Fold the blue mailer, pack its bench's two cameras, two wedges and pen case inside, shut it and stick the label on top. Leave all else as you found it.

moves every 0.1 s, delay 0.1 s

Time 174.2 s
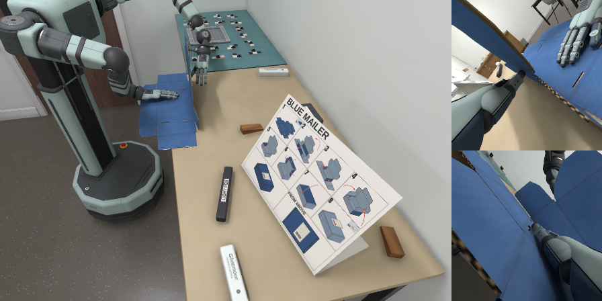C545 R432687518541591507590459516025t547587562i523621581m504629586r485622582e412604463 L476667540500598483501517598027t552415563i522380581m503371585r485378582e437578606

Rr501497504 L506501500
Ri500497503m500490510 L505501501t499499500
Ri499496504 L506501501
Rr500497503 L506501501
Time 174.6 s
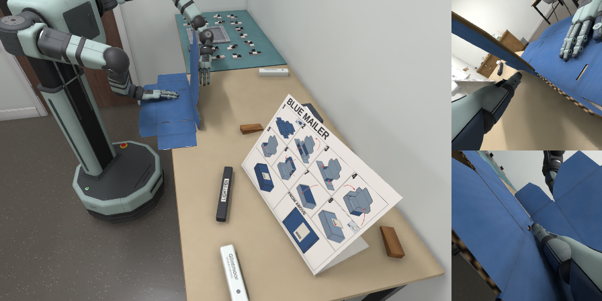C545 R432687518541591507590459516025t547587562i523621581m504629585r485622582e412604463 L479667540500599483501517599025t547413562i522380581m503371585r485378582e438578604

L506501501
Ri500497503e494514484 L503501500
hold
R497507499i500497502r501497502e492519482
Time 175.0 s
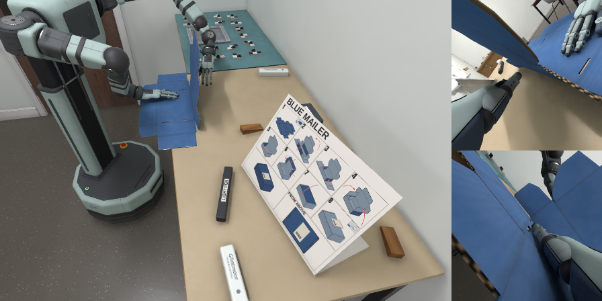C545 R432687518540591507590459516025t547587562i522620582m504628586r485621582e412604463 L482668541500599483501517598025t547413562i522380581m503371585r485378582e439579603

Ri500497502e491523480
R497506499i500497502e490523479
R497505499499499504500i500497501r501496504e489524478 L500500500
R495492498499499505500m500491509r501497503e493512474 L502500514500499500500
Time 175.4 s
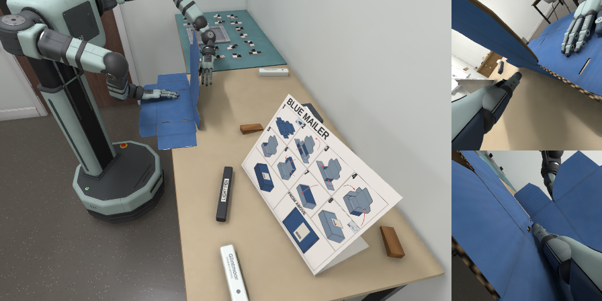C545 R432687518540591507590459516024t547587562i522620582m503628586r485621582e411608462 L482668540500599483501517599025t547413562i522380581m503371585r485378582e439579603

R491473498499500506500i501498500e498496471 L504499534500498500500
R487468494498498506500i501501498r500500501 L504497546500498500500
R484477488498493505500i500503498m500503497r499501499 L501497548500498500500
R482487481498488504500m500506494r499502498 L496495546500496500500e483501523
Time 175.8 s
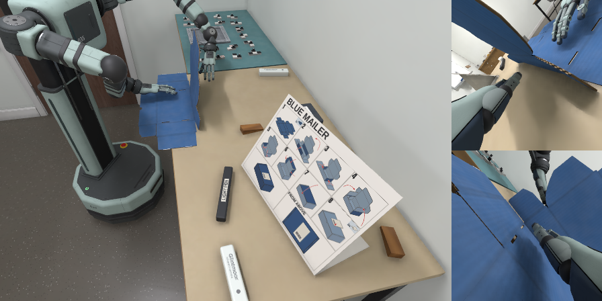C545 R429679517535594506592465518019t547587562i523618583m503620595r486618585e411606455 L484668553500598483499517598025t547413562i522380581m503371585r485378582e436579609

R480492476498485504500m500507493r499503497 L490494544500493500500
R478494474498483504500m500506494r500502498 L485493544501491500500
R477494473498483503500r500501499e501470490 L482492544501491500500
R477494472498484503500e499474488 L476490531501490500500
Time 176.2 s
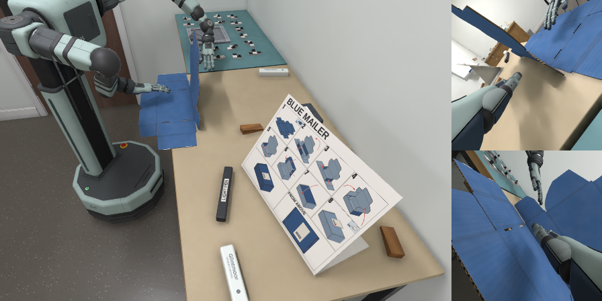C545 R422674509528596510587470539024t547587562i522620581m503627588r485621582e411595445 L481665573502599483489517598025t547413562i522380581m503371585r485378582e425578621

R477494472498484503500e493477475 L468489512503488501500e456510531
R477494472498483503500 L462488491505489503500e453527529
R477493472498483503500 L460486476505490503500e458540521
R478493473498483504500 L461486471506491503500e467540511
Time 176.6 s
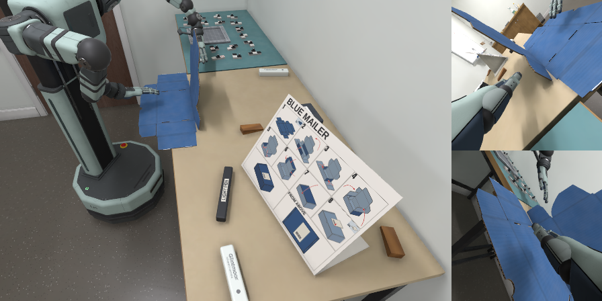C545 R412671497521597514575475561025t547587562i522620581m503629586r485621582e409584436 L468661580503599487473513595025t547413562i522380581m503371585r485378582e406583635

R478493474498483504500 L461487472507491503500e476530505
R479493474498484503500 L462487473506491502500
R479494474498484503500 L462487473506491502500
R484495481499488503500 L473490481504493502500
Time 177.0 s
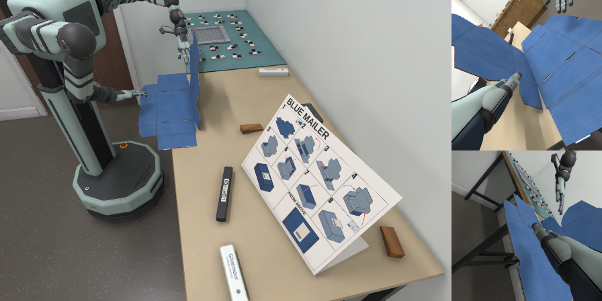C545 R403668486513598515558481579025t547587562i522620581m503629586r485621582e404571430 L452655568502600496459504591025t547413562i522380581m503371585r485378582e394598638

R493498492 L488496492
R499500499
L500500500
hold
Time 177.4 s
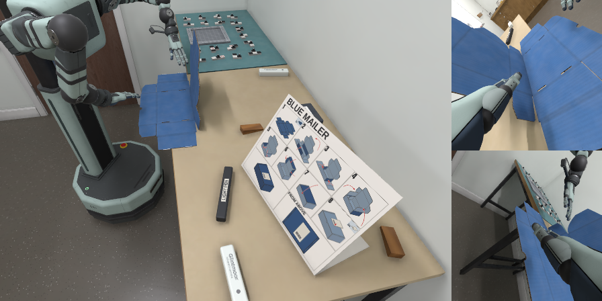C545 R399667481509598515550483585025t547587562i522620581m503629586r485621582e403566429 L445653563500600500453500588025t547413562i522380581m503371585r485378582e394598638

hold
hold
L498499499
R498500499 L498498499
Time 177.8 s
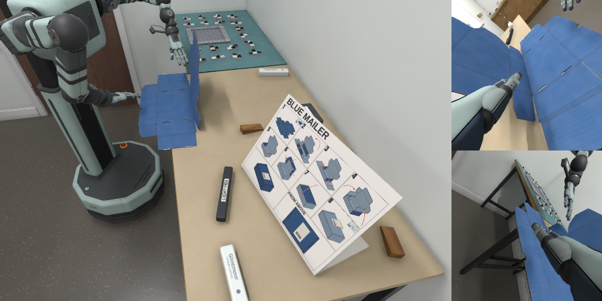C545 R399667481509599515550483585025t547587562i522620581m503629586r485621582e403566429 L445653563500600500453500588025t547413562i522380581m503371585r485378582e394598638

hold
L498499499
hold
hold
